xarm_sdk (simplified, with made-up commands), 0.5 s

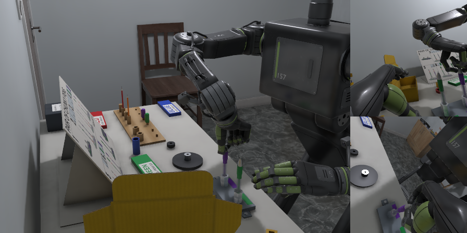R 375 22 121, -1 0 -100, -91 -41 1, 2, tips 18 33 106, 19 58 107, 6 43 73, -10 40 65, -21 39 59. L 397 201 122, 42 -67 -61, -74 14 -66, 96, tips 15 12 123, 21 -106 124, 4 -106 125, -13 -107 122, -28 -104 102. Base. Camera 967 656 600, -51 -76 -40, -83 56 -1
right.set_servo_cartesian([374.6, 21.5, 121.1, 179.6, -0.1, -66.1])
right.set_gripper_position(19)
right.move_thumb(17.8, 33.4, 105.8)
right.move_index(18.7, 57.8, 107.1)
right.move_middle(6.4, 43.2, 73.4)
right.move_ring(-9.8, 40.1, 65.5)
right.move_little(-21.4, 39.1, 59.2)
left.set_servo_cartesian([396.7, 201.1, 121.7, -133.0, -26.2, -125.7])
left.set_gripper_position(850)
left.move_thumb(15.0, 12.0, 123.1)
left.move_index(21.1, -105.7, 124.2)
left.move_middle(4.0, -106.2, 125.3)
left.move_ring(-12.6, -106.9, 121.5)
left.move_little(-28.1, -104.4, 102.2)
base.move(0.0, 0.0, 0.0)

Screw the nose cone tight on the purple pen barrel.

right.set_servo_cartesian([376.7, 21.8, 120.8, 180.0, -0.2, -110.4])
right.set_gripper_position(0)
right.move_thumb(18.1, 42.4, 102.4)
right.move_index(20.5, 48.4, 103.1)
right.move_middle(6.5, 43.2, 68.1)
right.move_ring(-9.7, 40.0, 59.5)
right.move_little(-19.9, 39.1, 54.4)
left.set_servo_cartesian([396.8, 201.1, 121.7, -133.0, -26.2, -125.7])
